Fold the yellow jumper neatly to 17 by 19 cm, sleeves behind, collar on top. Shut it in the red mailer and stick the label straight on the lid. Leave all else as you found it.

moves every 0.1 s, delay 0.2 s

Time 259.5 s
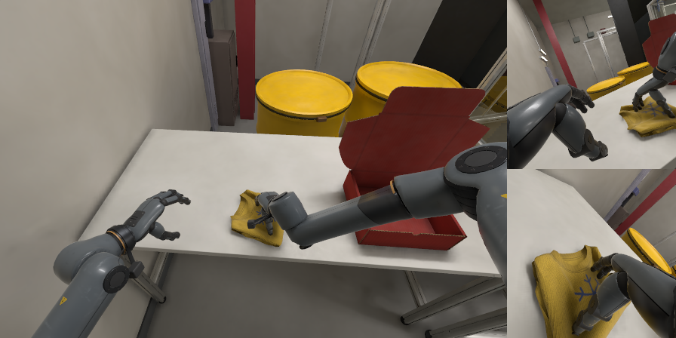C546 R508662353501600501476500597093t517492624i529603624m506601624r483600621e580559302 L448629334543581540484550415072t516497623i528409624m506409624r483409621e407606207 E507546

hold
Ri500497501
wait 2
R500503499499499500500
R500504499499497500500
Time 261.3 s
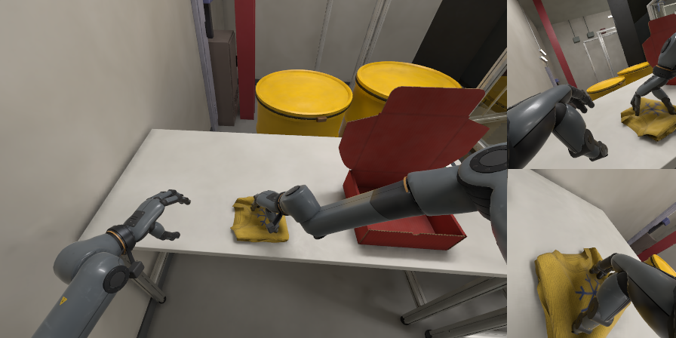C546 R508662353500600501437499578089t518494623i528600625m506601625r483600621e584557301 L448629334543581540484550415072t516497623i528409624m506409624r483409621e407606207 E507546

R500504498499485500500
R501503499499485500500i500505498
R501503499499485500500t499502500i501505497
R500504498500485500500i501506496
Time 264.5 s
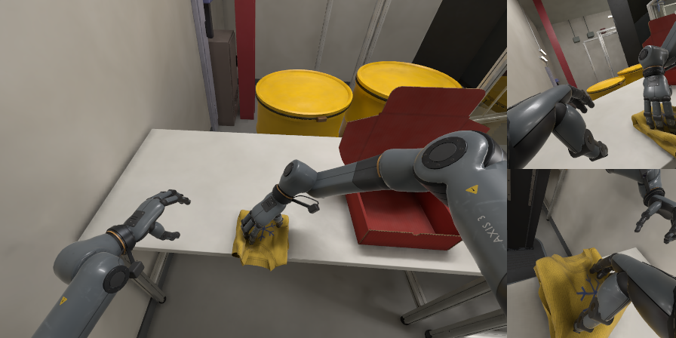C546 R507662339499600500411499455088t516496624i529601624m506600624r483601621e571556305 L448630334543581540484550415072t516497623i528409624m506409624r483409621e407606207 E507546

R500503496
Rt502502501m500500501
hold
hold
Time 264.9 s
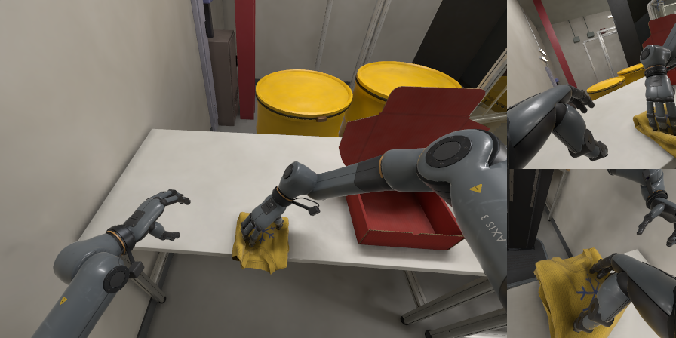C546 R507662338499600500411499454088t517496624i529601624m506600625r483601621e571556305 L448629334543581540484550415072t516497623i528409624m506409624r483409621e407606207 E507546

Rm500501500
hold
R501503497
R501503495500499499500i500500501
R500503494
R500503494499499500500r500499500
R500503494499499500500
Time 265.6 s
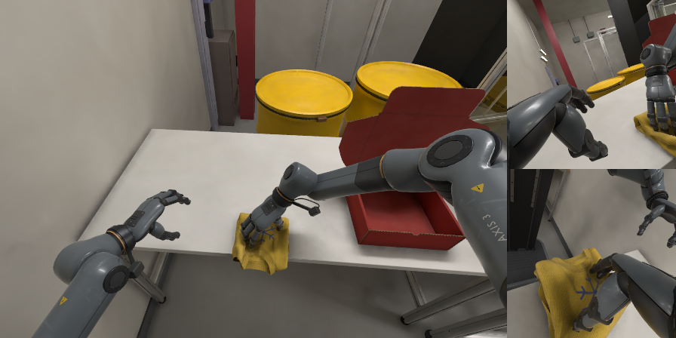C546 R507662337500600500412500453088t517496624i529601625m506601625r483601621e572555305 L448630334543581540484550415072t516497623i528409624m506409624r483409621e407606207 E507546

R500504494t501501500
R500503494500499499500i500500499
R501503494i500500499
Ri500501499
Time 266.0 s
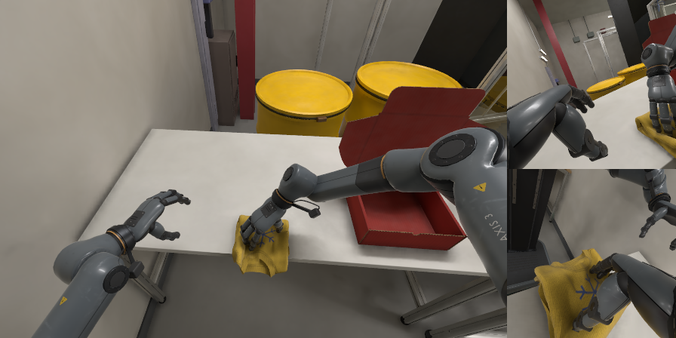C546 R507662335500600500412499453088t517496624i528600625m506601625r483601621e572555305 L448629334543581540484550415072t516497623i528409624m506409624r483409621e407606207 E507546

Ri500503498
Ri500504497
Ri501505496
Ri501505496
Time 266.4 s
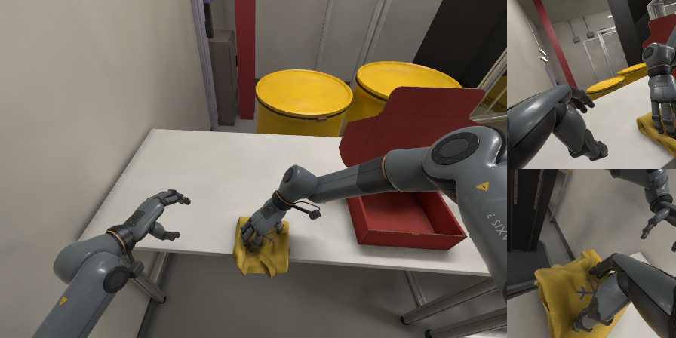C546 R507662334500600500412500452087t518496624i528598626m506601625r483601621e573555305 L448629334543581540484550415072t516497623i528409624m506409624r483409621e407606207 E507546

R500503498
R500500498i500500499 L500500499t500501500i500499500m500499500r500499500
R500494498i500497502 L501500497501501501500
R500489499500501499500i499495503m500499500 L502500496502501501500
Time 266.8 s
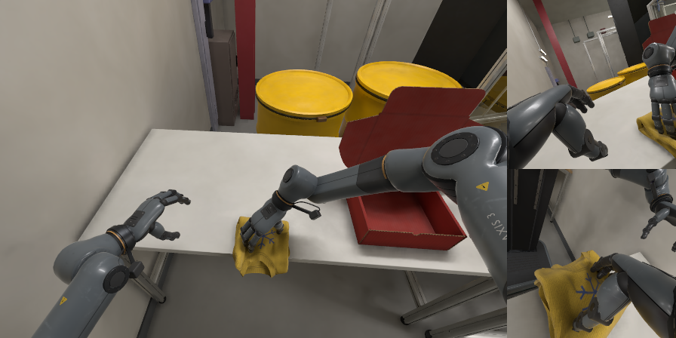C546 R507662334500600500412500452090t518496624i529604622m506601625r483601621e573554305 L448629334543581540484550415072t516497623i528409624m506409624r483409621e407606207 E507546

R500486500t500501500 L503500495502501501500
R500485500500501500500t499498500i500499501 L503500494502501501500t501501500i500499500m500499500r500499500
R500485500500501500500t499496500 L503500494502502501500
R500486500500502500500t499496500i500501500 L503501495
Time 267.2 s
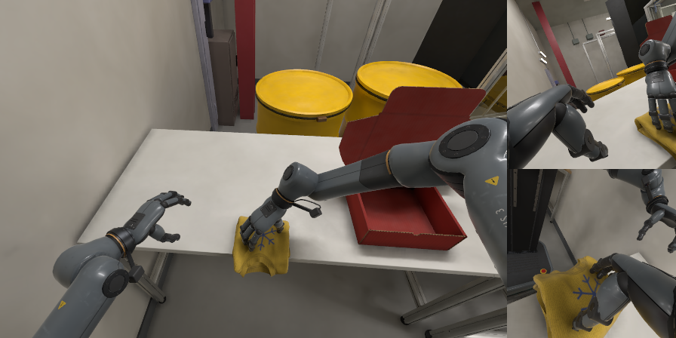C546 R507657334501600500412501453086t518497624i528599625m506600625r483600621e574550305 L449629332542581541482552417073t516498623i528409624m506408624r483408621e406604204 E507546

R500487500 L503501495502502501500t500501500
R500488500500503501500 L503501495i500499500m500499500r500499500
R501489499500507502500 L503501494502502500500
R503490498500510503500 L504501493502502501500t500501500
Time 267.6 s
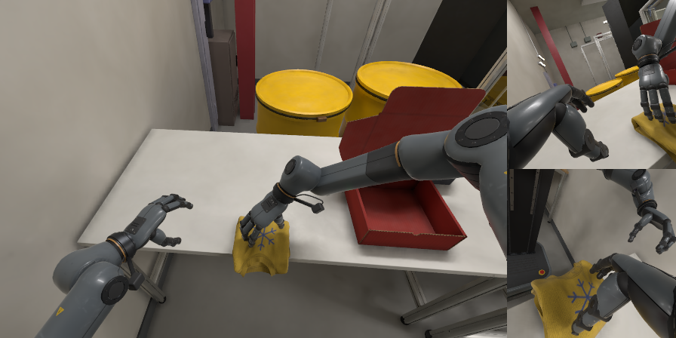C546 R507651334501600500411501455091t517493624i529600625m506600625r483600621e576545304 L450630329542580542479554419075t517499623i528408624m506407624r483408621e405601203 E507546

R505490497500512504500 L505502493502502501500
R507490494500514504500 L505502494503501501500t500501500i500499500m500499500r500499500
R509490493500514504500 L504502494503501501500
R511490491500514505500 L504502493502502501500t500501500i500499500
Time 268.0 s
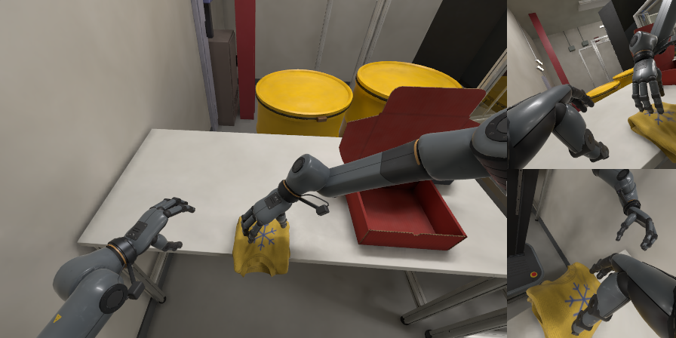C546 R508647333496600500405496470091t517493624i528600625m506600625r483600621e585542300 L452630327543579544476556421077t517500623i528407624m506407624r483407621e403599201 E507546

R512491489500514505500 L505502493502502501500
R513492488500515505500t500501500i500499500 L505502493502502501500t500501500i500499500m500499500r500499500
R514491487500515505500 L505503493502502501500
R516492486500515504500 L505503493503502501500t500501500i500499500m500499500r500499500
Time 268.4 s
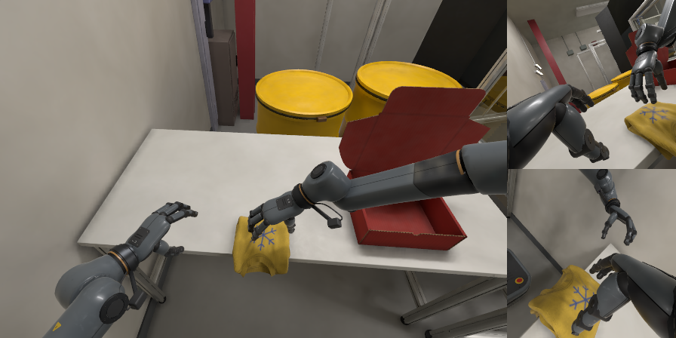C546 R513643329490599502401490491091t517493624i528600625m506600625r483600621e598542292 L454631324542578546474559424078t517501623i528406625m506406624r483406621e402596199 E507546

R516493486500515504500 L505503493503502501500m500499500
R515494485500515505500m500499500r500499500 L505503493502502501500t500501500i500499500m500499500r500499500
R514495485500515505500 L506503492502502501500
R513496486500515505500 L506503492503502501500t500501500i500499500m500499500r500498500
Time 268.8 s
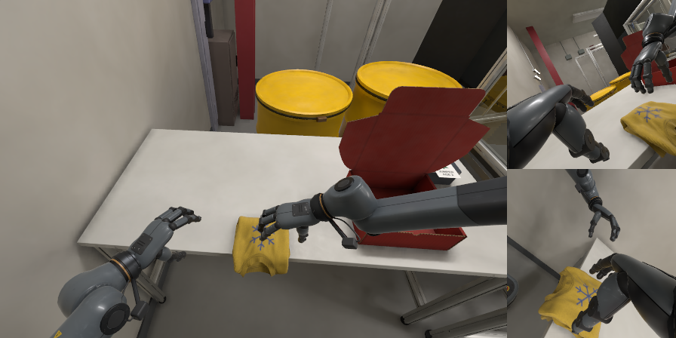C546 R519639323484599505402483514089t517494624i528599625m506600625r483600621e610543279 L456632321543577547471561427080t517502623i528405625m506405624r483405621e400593198 E507546

R512497486500516505500 L506504493503502501500i500499500
R510499487501514506500 L505504493503502500500i500499500m500499500
R507500489503511506500 L505504494503502500500i500499500
R506501490504509506500 L505504494504502499500t500501500i500499500m500499500
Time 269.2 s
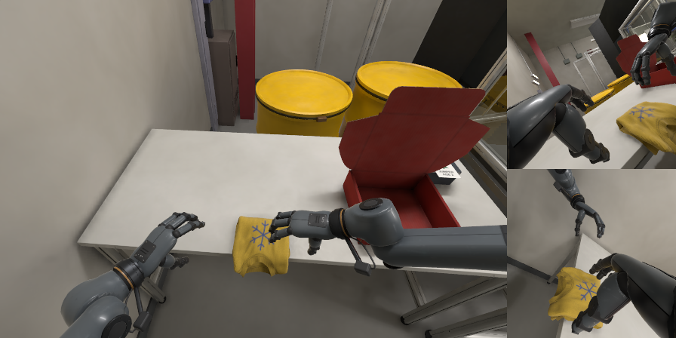C546 R524637317478597510410476536089t517494624i528599625m506599625r483600621e620551262 L459634318543576549468564430082t517503623i528404625m506404624r483403621e397590198 E507546

R506502490505508507500 L505504495504501498500
R506503490505507507500 L505504494504501498500
R506503491506507506500 L505504494505501499500
R504504490506507507500 L505506493505501499500m500499500r500499500
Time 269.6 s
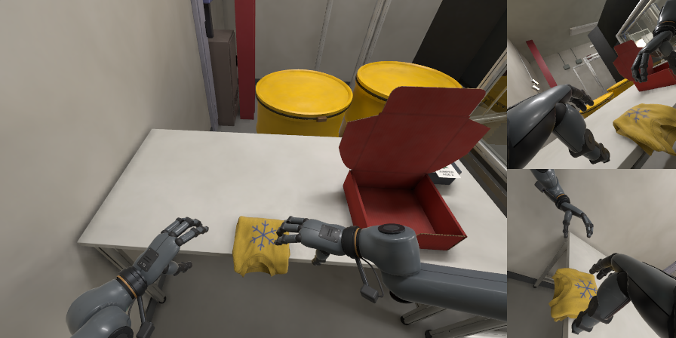C546 R526638313471594519418466546089t517494624i528599625m506599625r483600621e624564244 L461635315545572553467568435084t516504623i528403625m506403624r483403621e393587200 E507546

R505505489507507508500 L505507493505501498500
R506506488508508508500 L505508492505501498500i500499500
R507508487508509509500 L507509491506501498500
R506509485508510510500 L508511490506501497500t500501500m500499500r500499500
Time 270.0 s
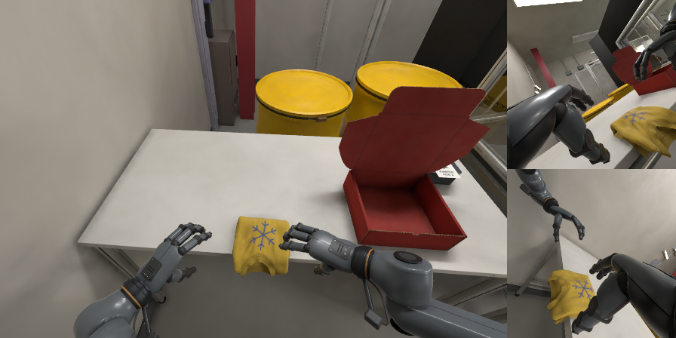C546 R528639309464588531427453550089t517494624i528599625m506599625r483600621e620580221 L463638313548567557468574441085t516504623i528403625m506402624r483403621e390586203 E507546

R506510486509510510500 L508512491507502497500
R506511487509510509500 L508512492507502498500
R504511489509510509500 L507512493506502498500
R503511490508510510500 L507513494506501498500i500499500m500499500
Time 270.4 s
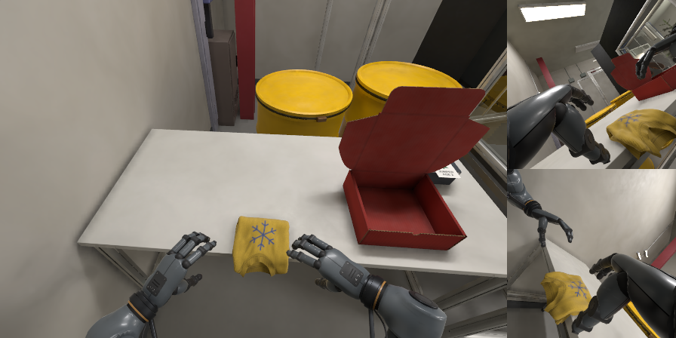C546 R531642304458578547442437552089t517494624i528599625m506599625r483600621e603593195 L466642309551559563470580449087t516505623i528402625m506402624r483402621e388587208 E507546

R503511491508510510500 L507513495507501498500
R502510493508510509500 L506513496507502497500
R500511496508508508500 L505512498506501497500
R500511499508506507500 L505512499505501497500
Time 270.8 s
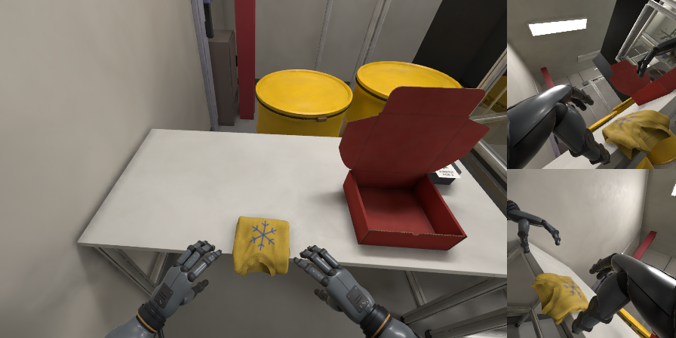C546 R533646300456564563460424551089t517494624i528599625m506599625r483600621e583600181 L470647306554551567471586458088t516505623i528401625m506401624r483402621e389592213 E507546

R500511500508504506500 L505512500505501497500
R500512499507502505500 L504512500505500497500
R499513500507501505500 L504512500505500497500
R498513500507501504500 L504512500505500497500e506514512
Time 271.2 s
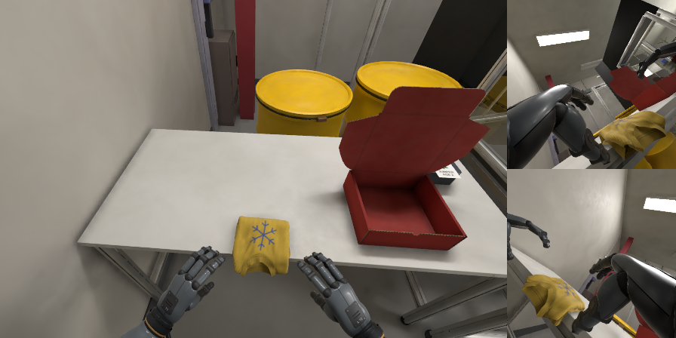C546 R533650299456552573472414543089t517494624i528599625m506599625r483600621e573605181 L472652306557542570475591466088t516505623i528401625m506401624r483402621e391598216 E507546

R498514501507502504500 L504512501505500496500
R497514501507502504500 L503512502505500496500
R497514502507501504500 L503512502504500497500
R497514502507501504500 L504512502504500497500
